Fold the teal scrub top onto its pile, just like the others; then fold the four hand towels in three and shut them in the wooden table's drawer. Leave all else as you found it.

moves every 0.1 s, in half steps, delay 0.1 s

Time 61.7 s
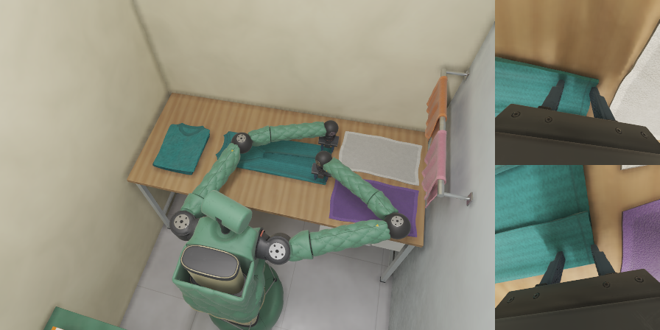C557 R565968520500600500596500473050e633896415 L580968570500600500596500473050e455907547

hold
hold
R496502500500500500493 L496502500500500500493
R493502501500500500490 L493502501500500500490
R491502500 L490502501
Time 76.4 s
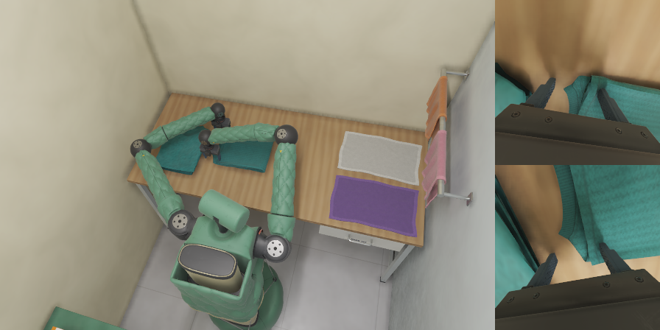C557 R405965564500600500596500473080e517867524 L419965613500600500596500473080e311911547

R504478497 L503476495
R505470496 L506468494
R507464495 L507464495
R509462496 L510464494
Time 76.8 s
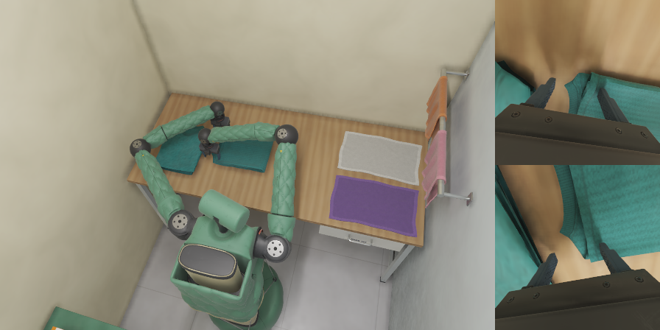C557 R405960564500600500596500473080e519864522 L419960613500600500596500473080e312909547

R511468497 L510468494
R509474496 L508474493
R507482495 L507480495
R505488496 L506486497
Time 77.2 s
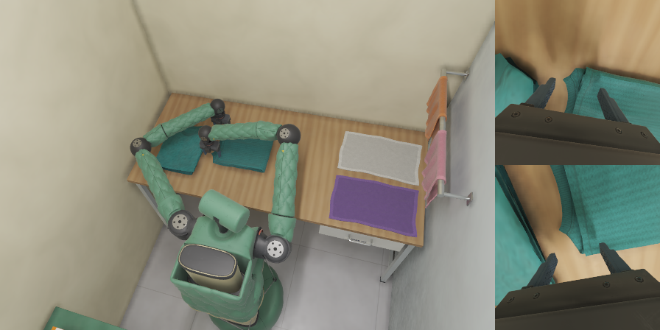C557 R407954563500600500596500473080e521861521 L421954612500600500596500473080e313907548

hold
hold
hold
R510498494 L510498494
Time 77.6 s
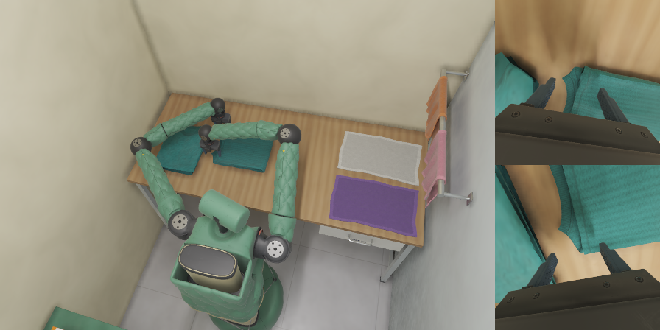C557 R407954563500600500596500473080e521861520 L421954612500600500596500473080e313907548

R522500489500500500495 L522500489500500500495
R537504486 L537504486e528500515
R547510485500500500492 L545508484500500500497
R545512484 L544512486
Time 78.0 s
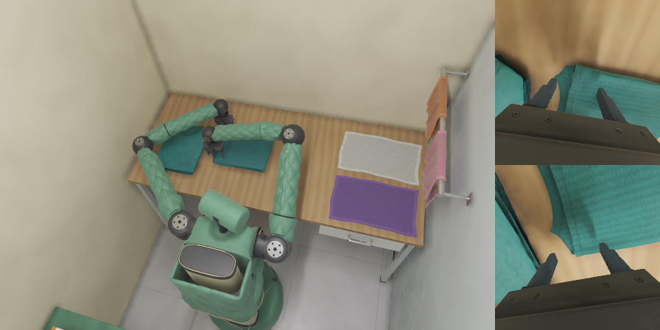C557 R415956561500600500596500473072e528861519 L428956610500600500596500473072e317906550

R537514486 L537514486
R525516488 L524516490
R513518493e505514507 L513516493
R505520496 L506520494
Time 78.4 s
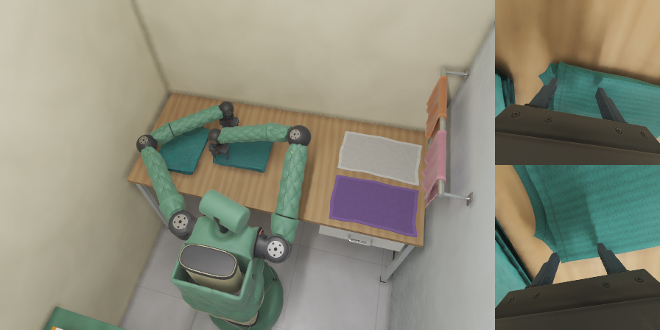C557 R420960559500600500596500473072e532862518 L434960608500600500596500473072e321908552

R504522497500500500497 L505520496500500500497
R504524497 L504524497
R504522497 L503522499
R502518496 L501518498
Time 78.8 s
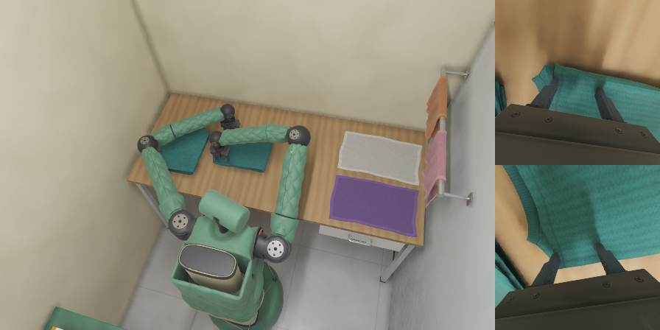C557 R421965559500600499596500473069e532864519 L434965608500600499596500473069e321911553

R501510498 L499510497
R501504498
hold
hold
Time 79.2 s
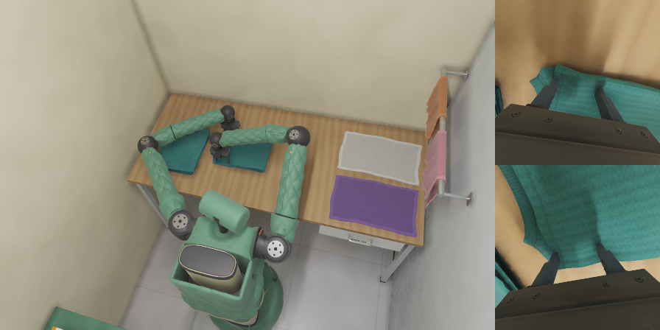C557 R421967559500600500596500473069e532865520 L434966608500600500596500473069e321911553

R504502497500500500494 L504502497500500500494
R506502497500500500490 L506502497500500500490
R508502498 L507502495
R507502495502500501493 L510502494500500500490
R507502495
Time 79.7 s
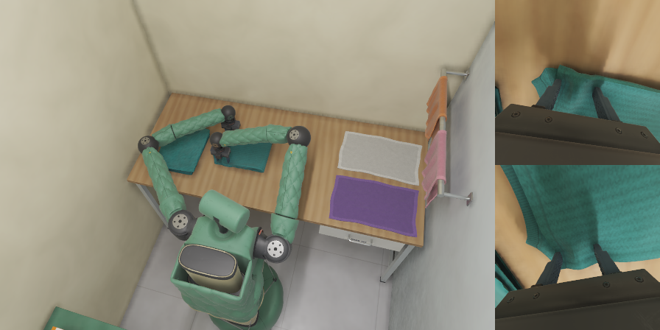C557 R422967559500600500596500473053e533865519 L435966608500600500596500473054e322911553

R509502496500500500495 L507502495500500500493
R509502496 L507502495
R507502495500500500494 L507502495500500500495
R507502495 L507502495
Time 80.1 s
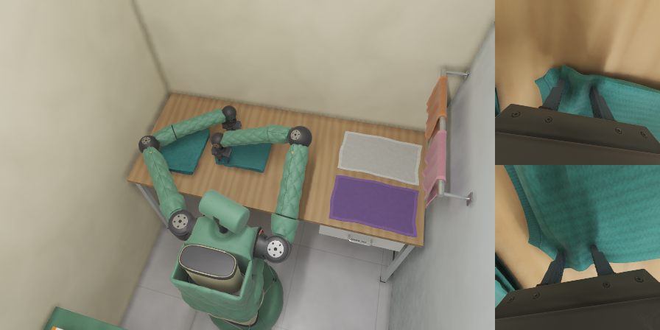C557 R423966559500600500596500473043e534865519 L437966607500600500596500473043e323911554

R507502495500500500494 L507502495498500499494
R509502496 L509502496e509504505
R509502496500500500494 L507502495500500500494e509504505
R510502494 L507502495e509506505
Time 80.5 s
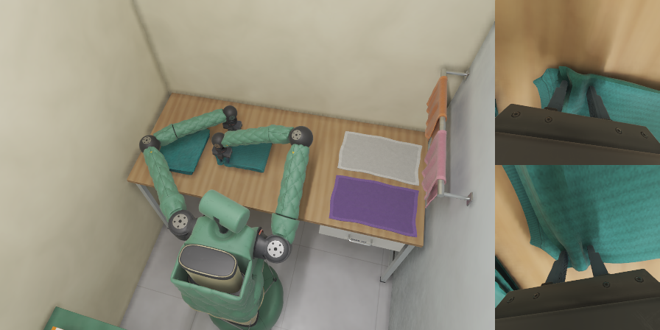C557 R424966558500600500596500473032e535864519 L438966607500600500596500473032e324910554

R507504495500500500494 L507504495500500500494e509510505
R507502495 L509502496e511510506
R509502496498500499493 L509502496500500500493e511508506
R509504496 L509504496e511508506
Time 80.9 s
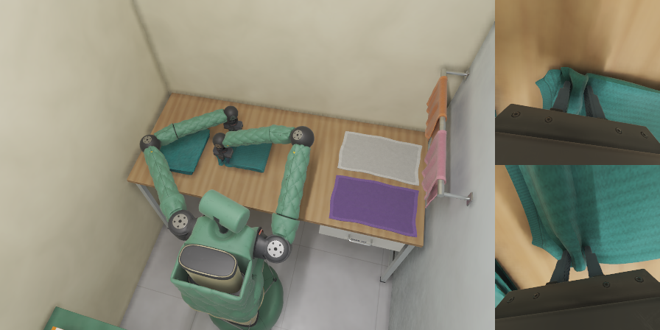C557 R426966558500600500596500473022e537864518 L439966607500600500596500473021e324910555

R507504495500500500493 L507504495500500500494e509510505
R508504493 L509504496e509510505
R508504493500500500492 L509504496498500499491e509510505
L506504497498500499491e507510504
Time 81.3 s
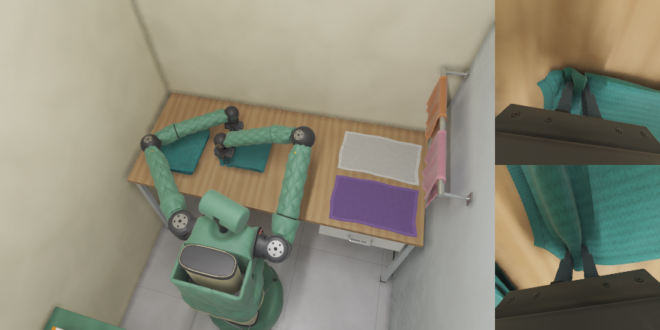C557 R427966558500600500596501473014e538864518 L440966606500600500596500473013e325910555

R503504495498500499493 Le505510503
hold
R502504496498500499494 L504504497500500500493
R502504496500500500494
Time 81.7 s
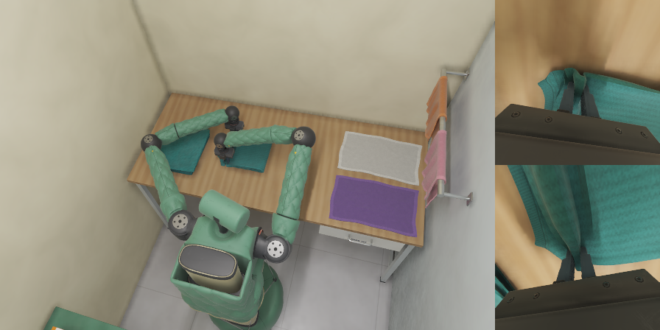C557 R427966558500600500596500473012e538864518 L441966606500600500596500473013e326910555

R503504495500500500494
L501504498501500498494
R502504496 L501504498501500498494
L501504498500498500494
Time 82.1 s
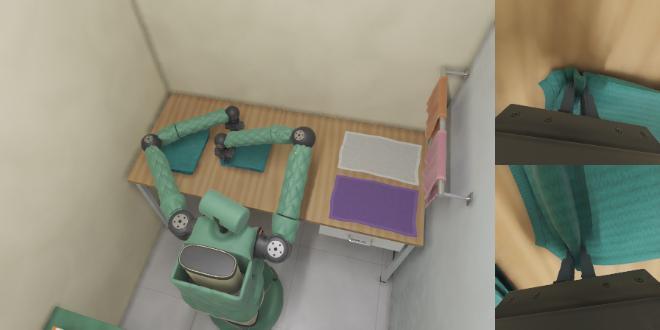C557 R427966558500600500596501472012e538864518 L441966606500600500596500473012e326910555

hold
hold
L501504498501500498500
hold
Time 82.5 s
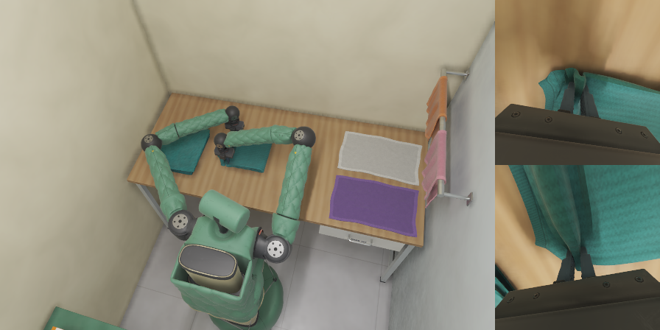C557 R427966558500600500596500472012e538864518 L441966606500600500596500473012e326910555

hold
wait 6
R505494496 L505496498
R508482493 L508484498
R511466492 L512466495
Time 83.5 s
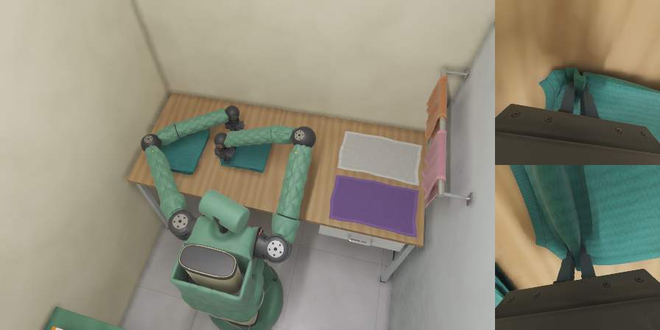C557 R428964557500600500596500472012e539863517 L442964606500600499596500473012e326910555

R514450492 L515450493
R516442491 L516442491
R516442491 L515442493e519480506
R515444493 L517444493e524474506
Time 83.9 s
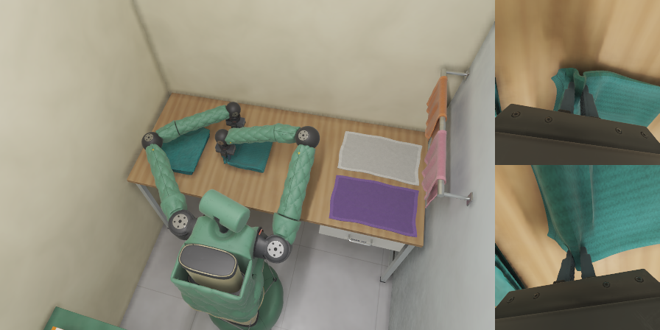C557 R431954556500600500596500472012e543858513 L444954605500600500596500473011e328905556

R515444493 L517442493
R515444493 L517444493
R515446494e509486487 L515446494
R512460495 L512458495
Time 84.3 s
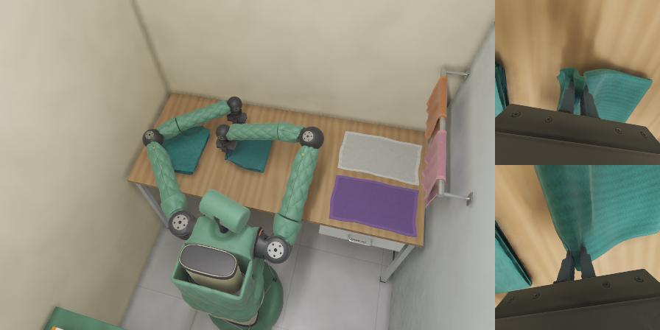C557 R435941555500600500596500472012e547853508 L448941604500600500596500473011e332900556

R507470495 L509470496
R505484496 L505484498
hold
hold
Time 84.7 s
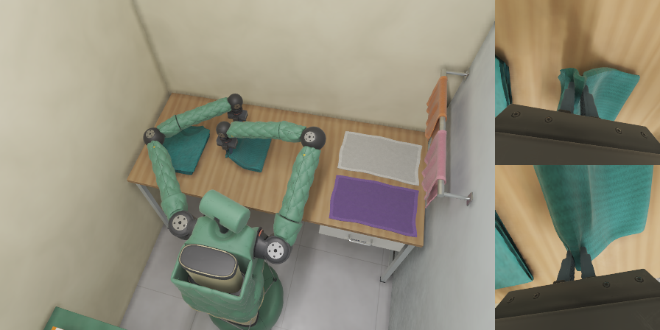C557 R435939555500600500596500472012e548851506 L449939604500600500596500473011e333898557

hold
hold
L502496496
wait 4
L501496498
R501492498e497506510 L501490498e507498504
R501482498e497496510 L501480498e507488504
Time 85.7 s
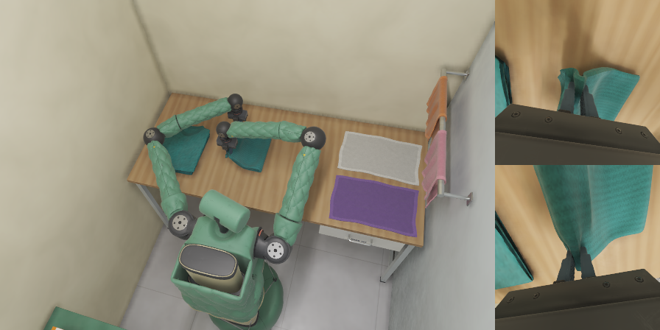C557 R435939555500600500596500472012e548851506 L449938604500600500596500473011e333897556

R500470496e497486510 L502470496e509478505
R500460496e497478510 L502462496e509472505
R502452496e498472508 L501452498e509466505
R502446496e498468508 L501444498e509464505
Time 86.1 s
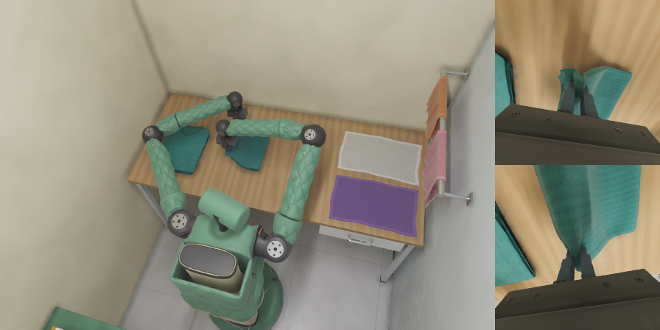C557 R435932555500600500596500472012e548844506 L449932604500600500596500473011e333890556

R502448496e498468508 L502446496e509464505
R502454496e497472510 L502454496e509466505
R501460498e496476511 L501462498e509468505
R499458497e496474511 L501460498e509468505
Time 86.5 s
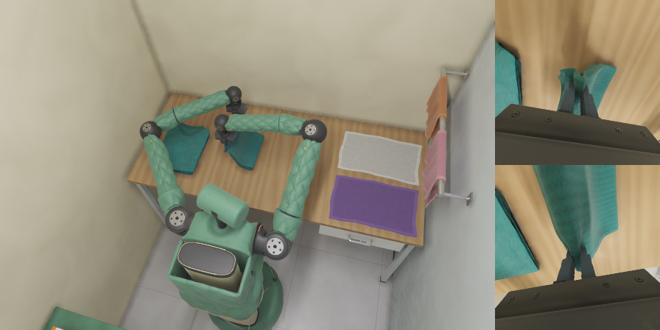C557 R435921555500600500596500472012e548834506 L449921604500600500596500473011e333881556

R500456496e497472510 L501454498e509466505
R502456496e497472510 L502454496e509466505
R502456496e497472510 L502456496e511468506
R502458496e496474511 L501460498e511470506
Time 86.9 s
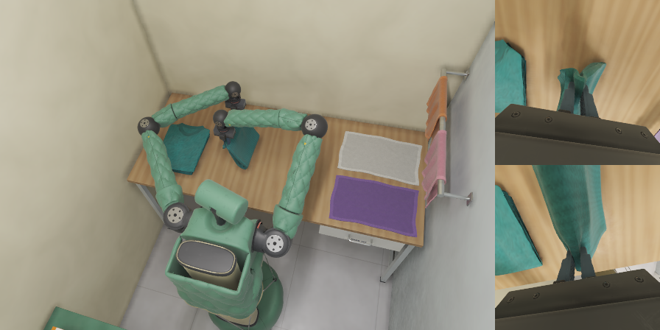C557 R435913555500600500596500472012e548825506 L449913604500600500596500473011e333872556

R502458496e496472511 L501458498e509466505
R502458496e496472511 L501456498e509466505
R500452496e497470510 L502452496e511464506
R500454496e497472510 L502454496e511464506
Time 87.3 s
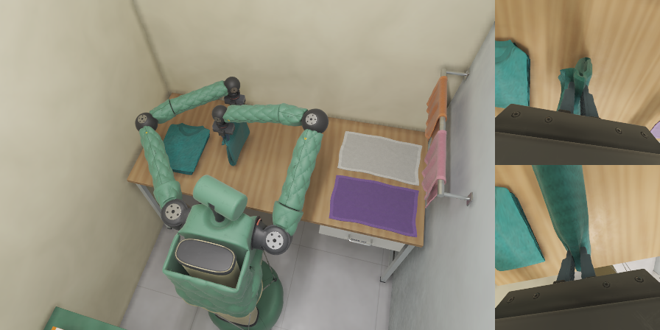C557 R435904555500600500596500472012e548816506 L449904604500600500596500473011e333863556

R502456496e496474511 L502456496e511466506
R502456496e496472511 L501454498e511466506
R502452496e497470510 L501452498e511464506
R500458496e496474511 L502458496e511468506
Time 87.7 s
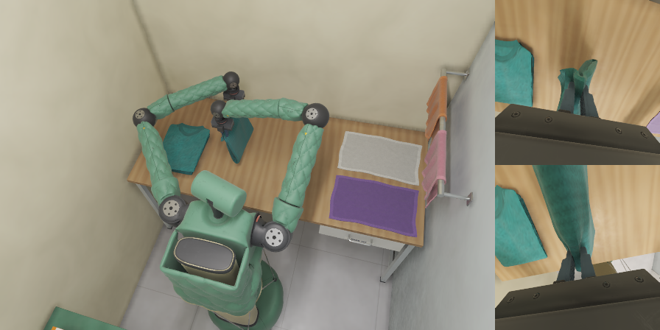C557 R435895555500600500596500472012e548807506 L449895604500600500596500473011e333853556

R500464496e495476513 L502464496e511470506
R502476496e495484513 L501474498e511478506
R502488496e496498511 L501486498e511492506
Re496512511
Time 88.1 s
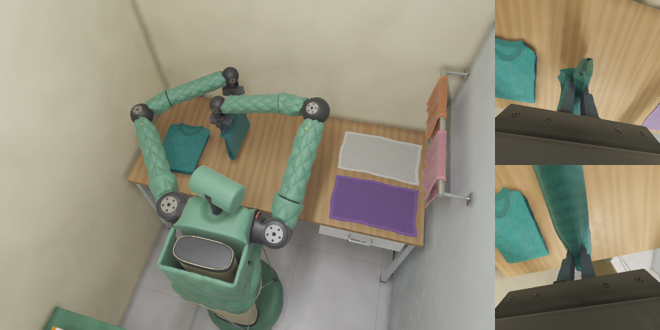C557 R435889555500600500596500472012e548801506 L449889604500600500596500473011e333848556

R501496498
hold
hold
hold
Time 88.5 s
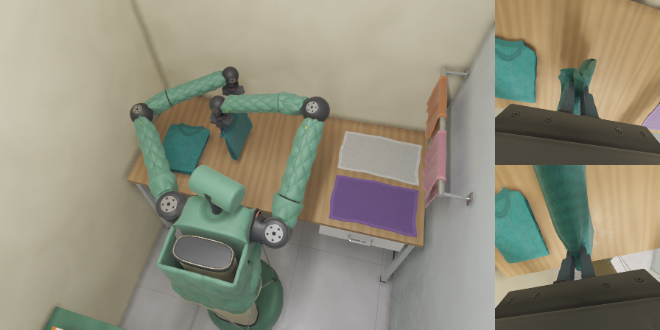C557 R435889555500600500596500472012e548801506 L449889604500600500596500473011e333848556

B500498505
B498493516
B497486529
B496479542
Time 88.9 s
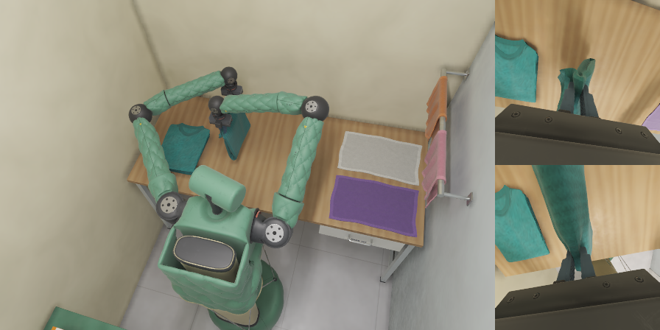C557 R432889554500600500597500476012e545801510 L444889603500600500597500476011e328847550

B495474553
B494469563
B494467568
B494465573
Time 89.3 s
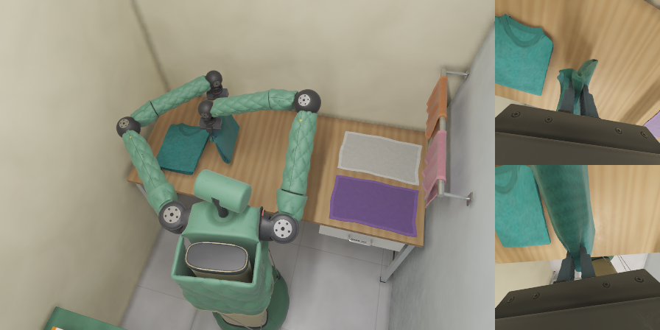C557 R417889546500600500600500492012e535801523 L421889596500600500600500493011e314847522

B494465573
B494465573
B494468566
B495472559
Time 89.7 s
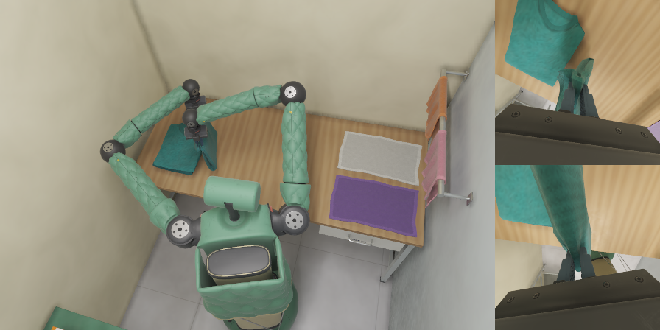C557 R398889531500600500599500516012e521801535 L390889580501600500599499517011e305848487

B496477548
B496483537
B498490522
B499496509
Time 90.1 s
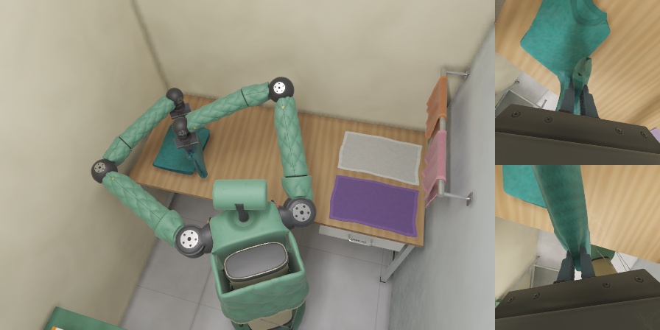C557 R391889522500600500596500527012e512801540 L377889571500600500596500528011e303848468

hold
R504496497
hold
hold
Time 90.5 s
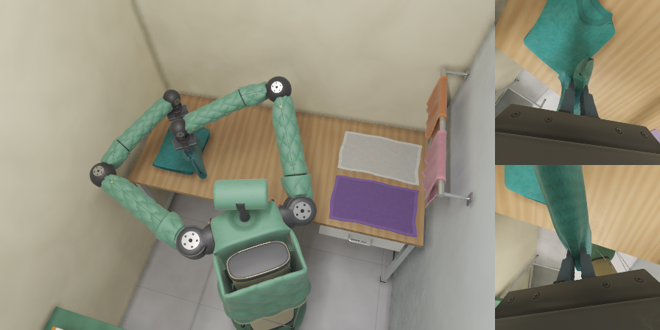C557 R390889522500600500596500528012e512801540 L376889570500600500596500528011e303848467

hold
hold
hold
R503498499500500500500 L503498499500500500500
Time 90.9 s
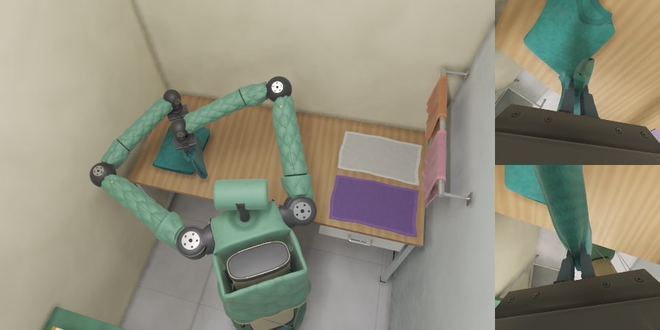C557 R390889521500600500596500528012e512801540 L376889570500600500596500528011e303848468

hold
R504496497 L504496497
hold
hold
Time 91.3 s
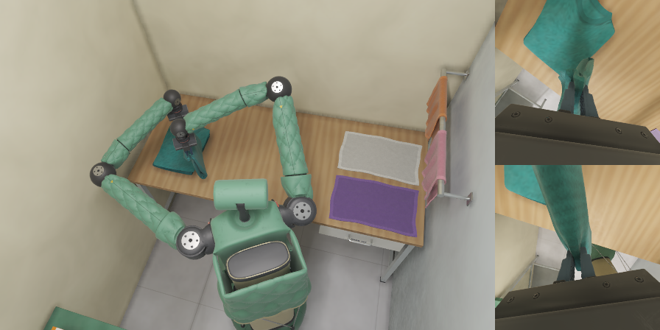C557 R391889522500600500596500527012e512801540 L376889570501600500596500528011e303848468

hold
hold
hold
hold
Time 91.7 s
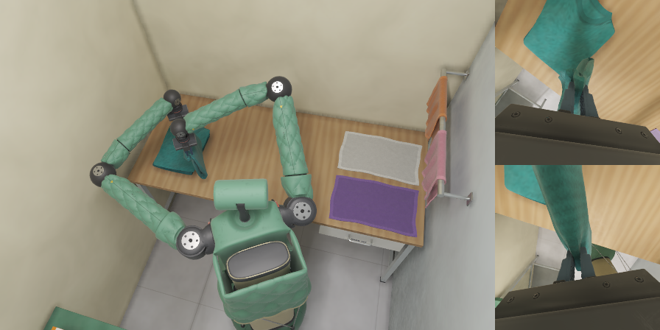C557 R391889522500600500596500527012e512801540 L376889570501600500596500528011e303848468

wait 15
R501496498500498500500 L499496497500498500500
R501498498500494500500 L493496496500494500500
R499498497500490500500 L484496496502490501500
R496498498500486500500 L476498494502488501500
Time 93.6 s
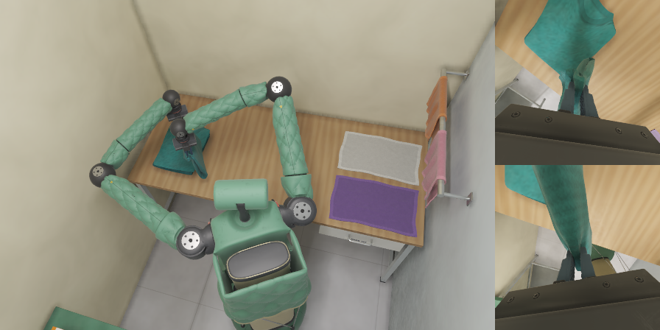C557 R390889522500600500595500531012e511802541 L374889569500600500595500531011e302848466

R493498501500482500500 L465498490500482500500
R490498501500480500500 L457498488500478500500
R487498502500476500500 L452498487499476502500e486508481
R487498502500474500500 L450498487499476502500e485506478
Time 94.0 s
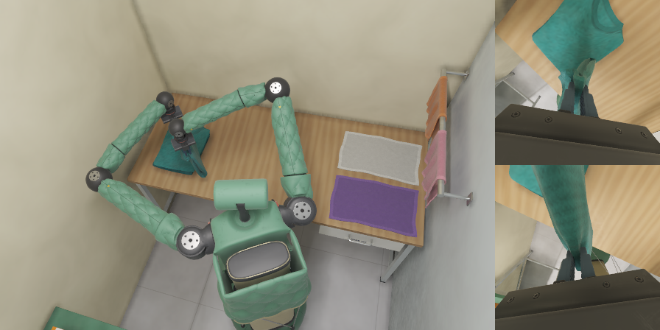C557 R387889522500600500590500544012e509804542 L365890567500600500589500545011e298849461

R488500505500474500500 L449498486502474501500e484504475
R488500505500474500500 L452498483502476501500
R488498505500476500500 L452498483500476500500
R487498507502476501500 L452498483500474500500
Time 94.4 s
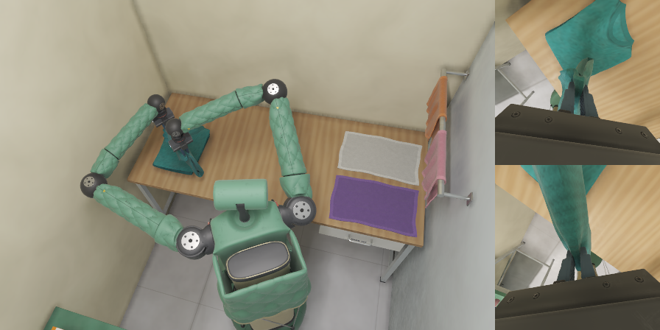C557 R384890524500600500580500560011e506808543 L353890564500600500580500560011e294849453

R485500510502476501500 L453500481499474502500
R485502510500474500500 L453500481499476502500
R484500509500474500500 L453500481500476500500e487506477
R484500509500474500500 L454498480500474500500e487506474
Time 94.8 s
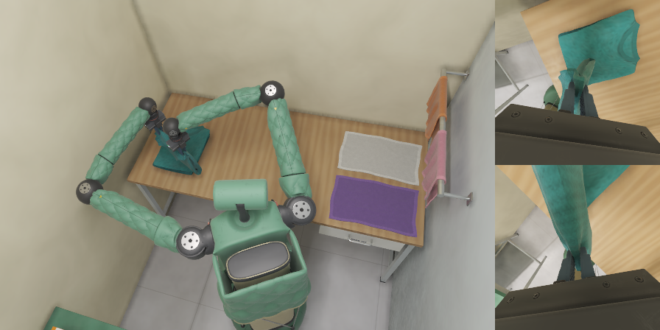C557 R379891527500600500566500575011e503812545 L341891559500600500566500575011e290851446

R484500509500474500500 L455498478500474500500e487510477
R483500511499474502500 L455498478500474500500e489508478
R482498513500476500500 L455498478502474501500
R482500513500476500500 L458498477501476503500
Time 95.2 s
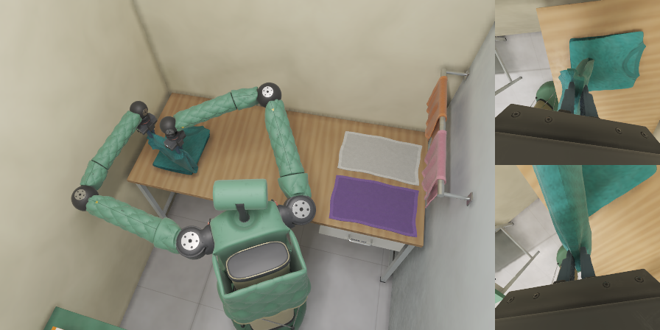C557 R375891529500600500553500585011e500816546 L332892555500600500552500585011e287851438

R479500514500474500500 L458498477499476502500
R477500513500474500500 L460498478500474500500
R479498514502476501500 L462498477500476500500
R480500512502478501500 L467498477500478500500
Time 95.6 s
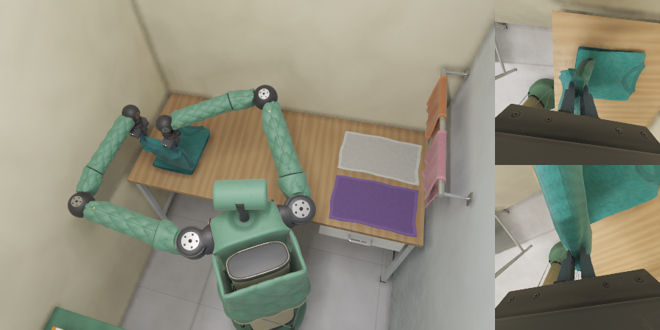C557 R370892532500600500536500593011e495820546 L323892550500600500536500593011e284853431

R484498509500482500500 L472498480500482500500
R489498508500486500500 L479498484500486500500e498500492
R494498506500490500500 L488496489499490502500
R498498504500492500500 L494494494499492502500
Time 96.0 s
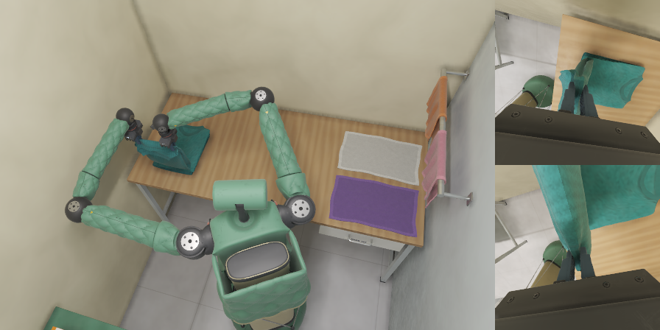C557 R366893534500600500526500597011e492822546 L317892547500600500525500597010e283853426

L499496497
hold
hold
R502496496
